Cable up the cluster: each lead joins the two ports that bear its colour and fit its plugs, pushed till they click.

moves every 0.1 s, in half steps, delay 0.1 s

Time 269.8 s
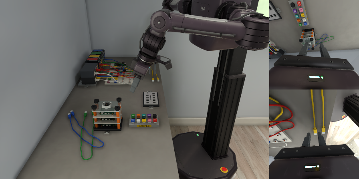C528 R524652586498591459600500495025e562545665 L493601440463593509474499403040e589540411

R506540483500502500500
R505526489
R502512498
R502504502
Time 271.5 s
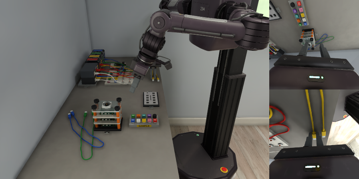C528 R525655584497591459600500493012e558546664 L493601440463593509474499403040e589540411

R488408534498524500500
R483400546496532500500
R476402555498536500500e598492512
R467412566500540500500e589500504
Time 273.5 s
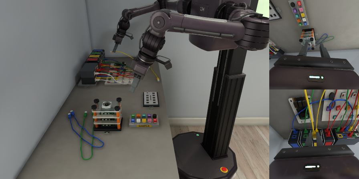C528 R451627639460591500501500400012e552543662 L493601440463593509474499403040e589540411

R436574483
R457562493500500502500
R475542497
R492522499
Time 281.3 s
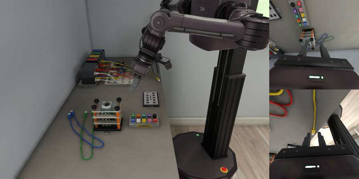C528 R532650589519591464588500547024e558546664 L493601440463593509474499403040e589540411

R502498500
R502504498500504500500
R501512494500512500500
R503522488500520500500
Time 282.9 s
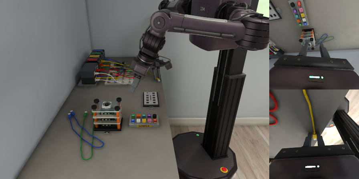C528 R533660585513592462595500531013e554550662 L493601440463593509474499403040e589540411

hold
hold
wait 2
R502482500
R500458500498504500500
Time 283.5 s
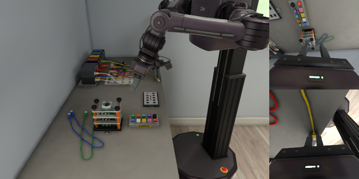C528 R533659585513592462595500531012e554550662 L493601440463593509474499403040e589540411

R489428495498514500500
R479406492498524498500
R471394491498532498500
R463392492496538498500
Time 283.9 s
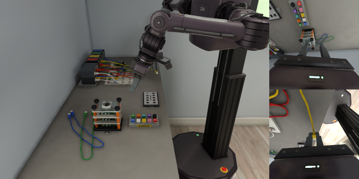C528 R528639583506591459599500514012e564543666 L493601440463593509474499403040e589540411

R452396501496546498500
R439404511498550500500
R428412522500554500500
R423420530502558500500
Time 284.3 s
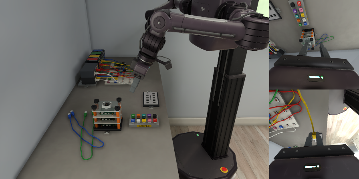C528 R517620584492590458598500482012e571540668 L493601440463593509474499403040e589540411

R416432537502562498500
R408444540502564498500
R402460541502564500500
R398476539502566500500
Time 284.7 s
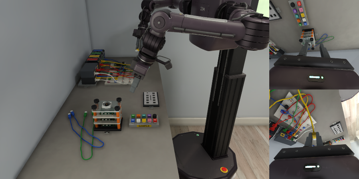C528 R497606593475591467579499439012e570540667 L493601440463593509474499403040e589540411

R395494537502566500500
R393508536502564500500
R393524532500560500500
R396536523500556502500e419506462
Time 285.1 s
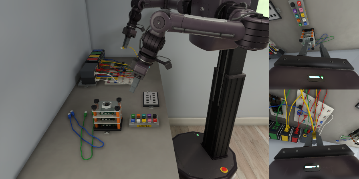C528 R470607602463592485535499406012e551543661 L493601440463593509474499403040e589540411

R403550513502548502500e416506451
R405560500502540502500
R416574489500532502500
R425580480500524502500
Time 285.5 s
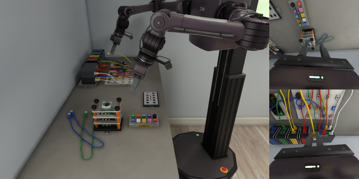C528 R449620602460592498504499400012e534546650 L493601440463593509474499403040e589540411

R440588482500514500500
R457588489500508500500
R474570497
R486546500
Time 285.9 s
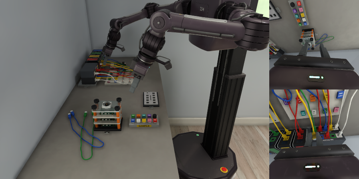C528 R439636599460592501496499400012e526552642 L493601440463593509474499403040e589540411

R496524500
Re491498489
hold
hold
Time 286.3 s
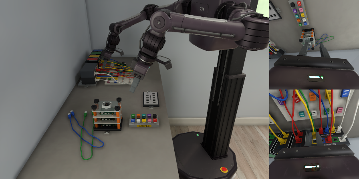C528 R437641600460592501496499400012e525554639 L493601440463593509474499403040e589540411

hold
R498496500
R494494501502500502500
R492494499
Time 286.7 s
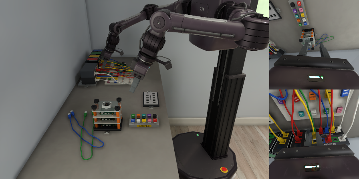C528 R436641600460591501496500400012e524554639 L493601440463593509474499403040e589540411

R492496499
R492498501
R492498501
R492498501
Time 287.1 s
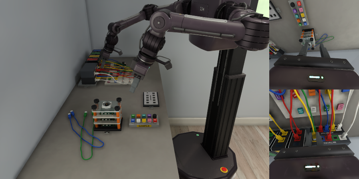C528 R434640599459591502496501400012e523554637 L493601440463593509474499403040e589540411

R490498501
R486498502
R486498502
R486498502
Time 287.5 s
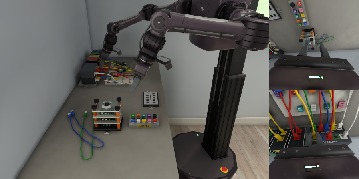C528 R433640600460592502496501400012e522554635 L493601440463593509474499403040e589540411

R482498500
R478498500
R476498501
R472498501
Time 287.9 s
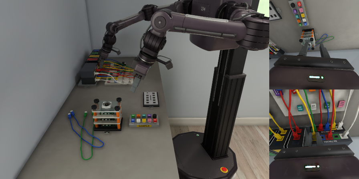C528 R432640600461592502497501400012e521554633 L494601440463593509474499403040e589540411

R472498501
R470498503
R498500502500500502500
R498500502498500504500
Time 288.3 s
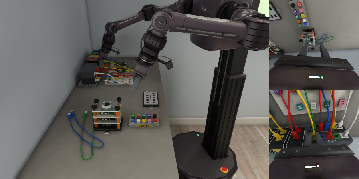C528 R431640600462592502497501400012e520554631 L494601440463592509474499403040e588540411

hold
hold
R496500500500500502500
hold
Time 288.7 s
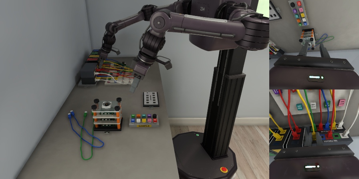C528 R431640600461592502497501400012e521554633 L493601440463593509474499403040e589540411

R498498500500500504500
R502498500
R506498499
hold
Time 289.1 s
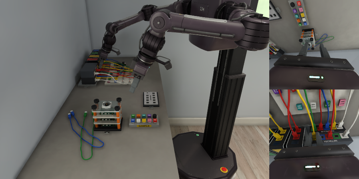C528 R431640600460592502497501400012e521554634 L493601440463593509474499403040e589540411

hold
R506498499498500500510
R506498499500500500505
hold
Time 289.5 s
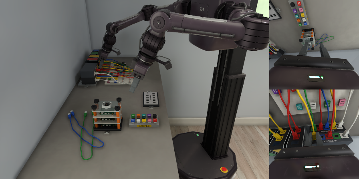C528 R431640600460591502496501400012e522554635 L493601440463593509474499403040e589540411

hold
hold
hold
R504492502
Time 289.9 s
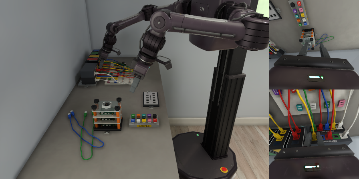C528 R432640599460591502497501400017e522554635 L493601440463593509474499403040e589540411

R512476501
R518454498
R523430489498496500500
R520414476498494500500
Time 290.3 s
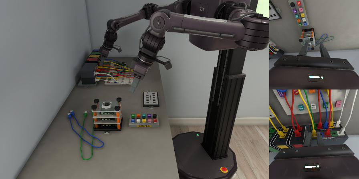C528 R434633599460591502497501400017e523552637 L493601440463593509474499403040e589540411

R513412454500490500500
R505424431500486498500e474472469
R502448411500482498500e467476455
R503470399500480498500
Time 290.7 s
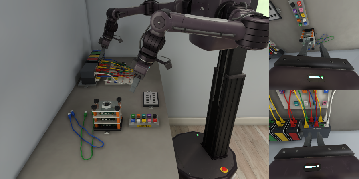C528 R436616587460592497506500400017e522546637 L493601440463593509474499403040e589540411

R504486393500478498500
R502492393500480498500
R503496401500482498500
R505496415500484500500
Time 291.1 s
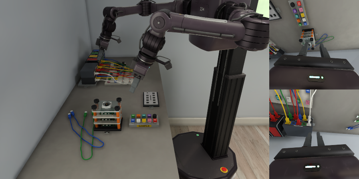C528 R436613563462592491522500402017e515545625 L493601440463593509474499403040e589540411

R504498441500488500500
R502498466500492500500
R503498488
hold
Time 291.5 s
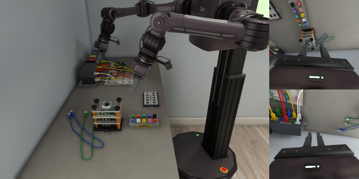C528 R436613551464592489529500404017e511545615 L493601440463593509474499403040e589540411

R502500504
hold
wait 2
R502498504
R501498506
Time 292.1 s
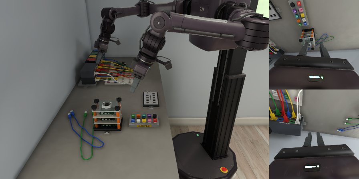C528 R436613551463592489529500404017e511545615 L493601440463593509474499403040e589540411

hold
hold
hold
B500502500
B502508501
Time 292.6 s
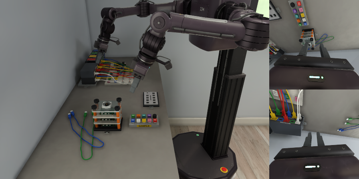C528 R436613552463592489529500404017e511545615 L493601440463593509474499403040e589540411

B505517503
B509527505
R503500492 B512537507
B514545508
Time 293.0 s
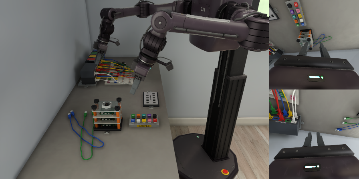C528 R436613542464592488530499405017e509545601 L494600430463593508475499403040e590540399

B515551509
B516554510
R504496504 B517556510
B518557510
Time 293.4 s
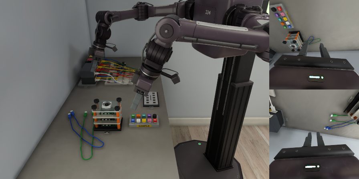C528 R434613515464592487533500406017e507545581 L495601405463593508478499403040e592540380

B517556510
B516553510
B514547509
B512541508
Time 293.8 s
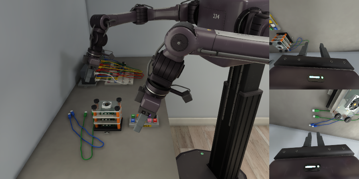C528 R434613484464592486536500407017e504545552 L498601375463593507481500402040e596540354

B510533506
B508523504
B505513502
hold
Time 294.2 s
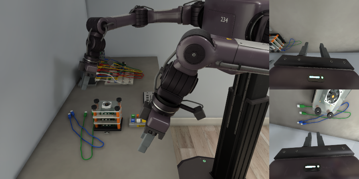C528 R434613464464592486537500407017e503545535 L500601357463593506483500402040e598540338

hold
hold
hold
hold
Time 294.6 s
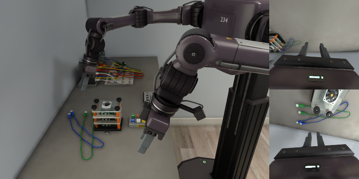C528 R434613464465592485537500407017e503545534 L500601358463593506483499402040e598540337

hold
hold
hold
hold
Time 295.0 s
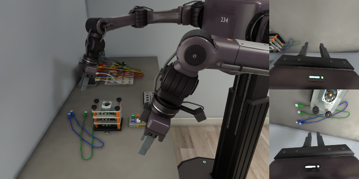C528 R434613463465592486538500407017e503545533 L500601356463593506483500402040e598540337

R514498484
R528498461
R541500435500498500500
R553500418
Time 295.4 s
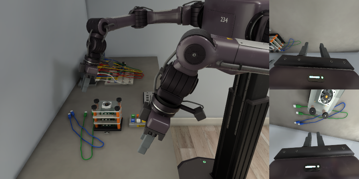C528 R436613459464592485538500407017e502546531 L500601357463593506483499402040e598540337

R560504407500498500500
R562512405500498500500
R559532411500498498500e502512423
R552554420500498498500e506518427
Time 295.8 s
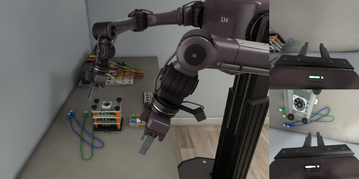C528 R449614439465592485539500408017e501547518 L500601357463593506483499402040e598540337

R542578439500498500500
R530596459
R519602474
R512596485
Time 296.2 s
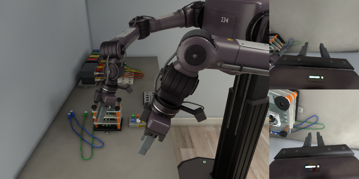C528 R458634423466593485540500408017e504557503 L500601356463593506483499402040e598540337

R507572493
R504548500
R502522502
hold
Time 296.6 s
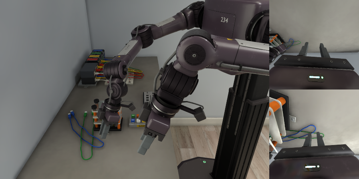C528 R459648421466593485540500408017e506563501 L500601357463593506483499402040e598540337

hold
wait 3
R500496502
hold
hold
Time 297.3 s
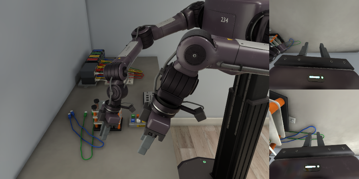C528 R459649421466593485540500408017e506563501 L500601357463593506483499402040e598540337

hold
R498512498
R493526495
R493532493500502500500
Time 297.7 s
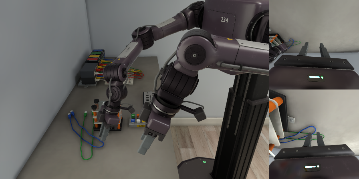C528 R458651421466593485540500408017e507564500 L500601357463593506483499402040e598540337

R493530493
R493528495
R492524497
R496516500
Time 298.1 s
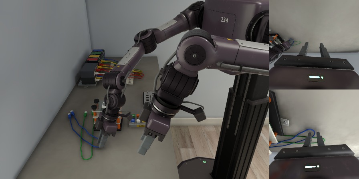C528 R456659419466593485539500408017e510568493 L500601357463593506483499402040e598540337

R500508504
hold
hold
R502500504500500500482
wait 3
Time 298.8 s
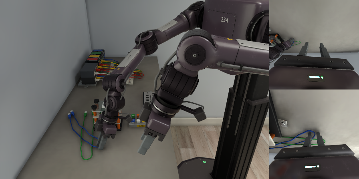C528 R456660419465593485539500408017e511568493 L500601357463593506483499402040e598540337

hold
hold
hold
hold
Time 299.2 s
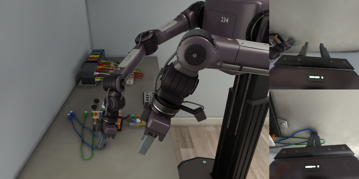C528 R456660418465593485539500408003e511568493 L500601357463593506483499402040e598540337

R499480506e496484496
R495456509500498500500
R493432509500494500500
R493420511498492500500
